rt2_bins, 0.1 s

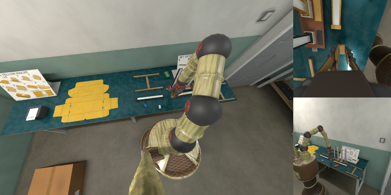R 450 -171 796, 1 0 -100, -99 -13 -1, 19. Base. Head -9 64. Camera 40 179 1722, 43 -6 -90, -15 -99 0

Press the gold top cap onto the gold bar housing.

0 128 128 148 128 128 128 236 128 128 128 128 128
